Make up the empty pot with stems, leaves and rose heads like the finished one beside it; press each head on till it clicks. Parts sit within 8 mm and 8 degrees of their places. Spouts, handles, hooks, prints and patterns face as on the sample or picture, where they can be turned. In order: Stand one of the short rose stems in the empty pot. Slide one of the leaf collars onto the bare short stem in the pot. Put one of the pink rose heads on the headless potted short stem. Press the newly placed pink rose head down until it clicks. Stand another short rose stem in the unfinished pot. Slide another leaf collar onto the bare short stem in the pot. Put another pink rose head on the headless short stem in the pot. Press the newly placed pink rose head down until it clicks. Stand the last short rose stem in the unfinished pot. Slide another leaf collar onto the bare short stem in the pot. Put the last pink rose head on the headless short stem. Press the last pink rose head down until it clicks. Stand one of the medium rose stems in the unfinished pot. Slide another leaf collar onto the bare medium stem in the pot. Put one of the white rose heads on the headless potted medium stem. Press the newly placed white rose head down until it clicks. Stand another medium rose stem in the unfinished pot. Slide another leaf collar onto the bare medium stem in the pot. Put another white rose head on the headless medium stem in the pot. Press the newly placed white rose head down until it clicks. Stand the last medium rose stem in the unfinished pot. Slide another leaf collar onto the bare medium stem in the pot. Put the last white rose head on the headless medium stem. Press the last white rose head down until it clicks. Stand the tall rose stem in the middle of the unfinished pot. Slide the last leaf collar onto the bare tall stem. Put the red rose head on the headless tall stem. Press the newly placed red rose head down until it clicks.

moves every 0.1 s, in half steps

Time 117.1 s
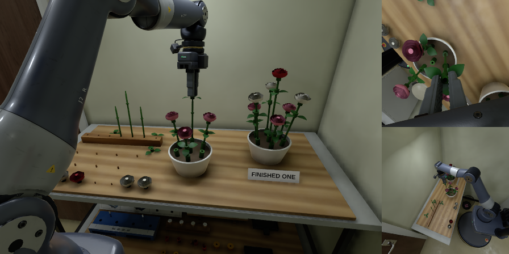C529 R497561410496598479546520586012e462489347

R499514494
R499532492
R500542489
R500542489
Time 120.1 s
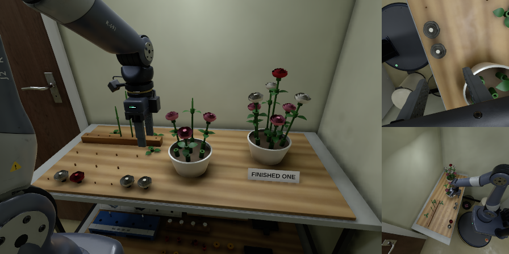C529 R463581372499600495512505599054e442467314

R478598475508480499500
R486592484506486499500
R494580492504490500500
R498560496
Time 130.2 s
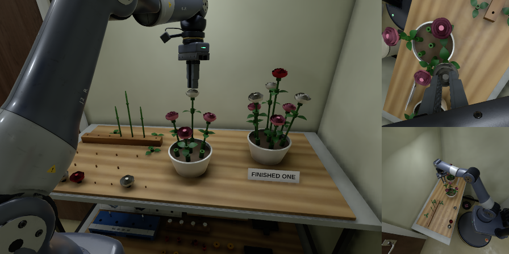C529 R498555411496598479449516584012e462489348

R500508496
R498510496
R498512496
R500514496
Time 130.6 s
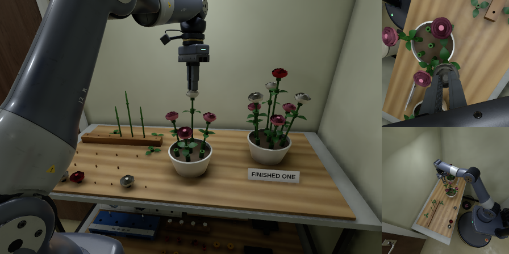C529 R498556411496598479449516585012e462489347

R500512496
hold
hold
R500492500
R495472504500500500500
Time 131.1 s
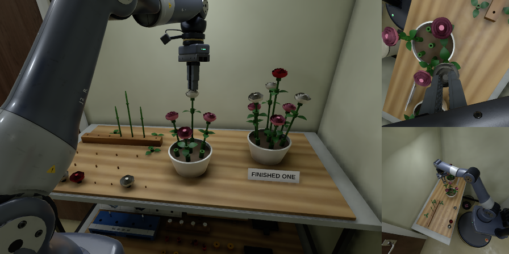C529 R498556411496598479449516584012e462489347

R475454513
R452452519502498499510
R425464527506496499500
R404478530509496500500
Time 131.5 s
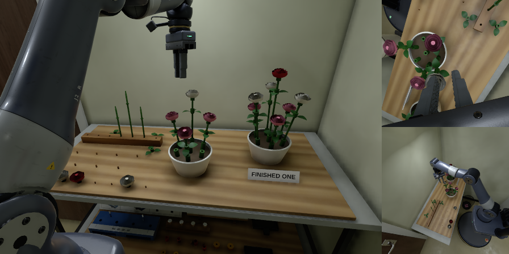C529 R486547417497598482447514584022e458488348

R394488528509496500500
R394494528508496499500
R394498528508494499500
R392502529509494500500
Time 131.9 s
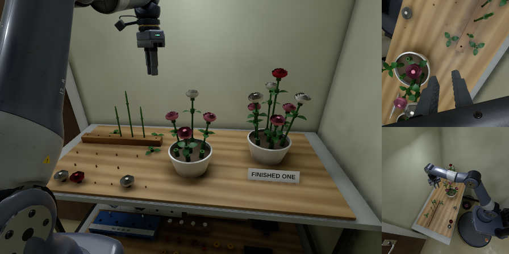C529 R462546423498599488444509583022e447484347

R394508528509496500500
R396512527509496500500
R397522524509494500500
R401534524509494500500
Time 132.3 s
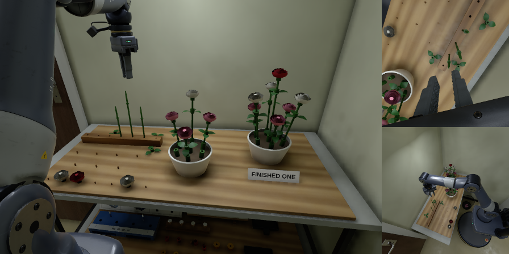C529 R440550430499600494441504581022e438484348

R412552524509496500500
R424568521508496499500
R446576516506496499500
R467576508504496500500
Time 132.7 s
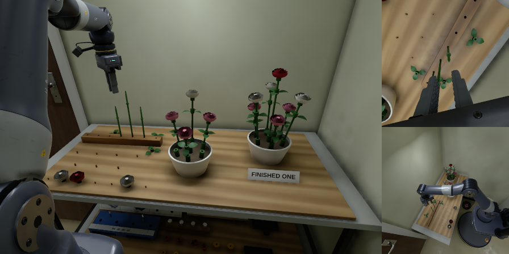C529 R425565434500600499439501579022e431487351

R487560501
R497536499503500501500
R502516499
hold
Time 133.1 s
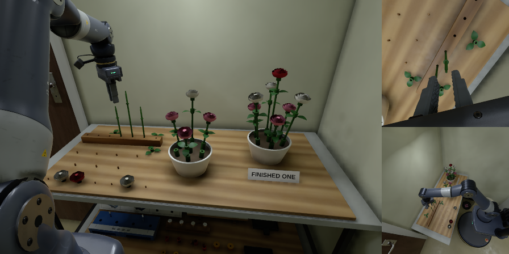C529 R424573434500600500439500579022e430488353

R501498497
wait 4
R504496498
hold
hold
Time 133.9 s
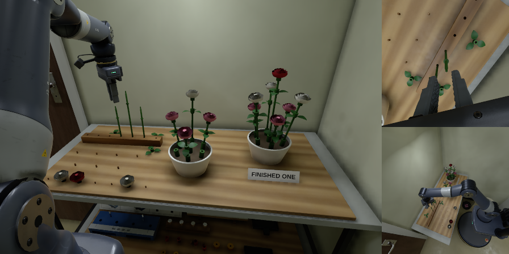C529 R424572434500600500438500579022e430488353

hold
R497518497
R493536499
R496546500
R499544498
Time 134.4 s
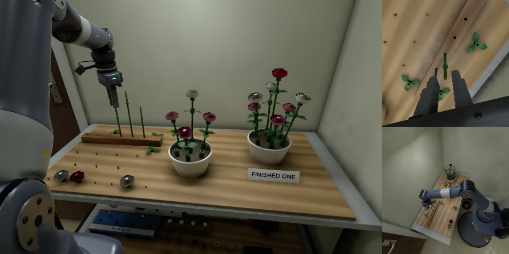C529 R423579434500600500438500579022e429490355

R501534497
R501522497
hold
R502500499
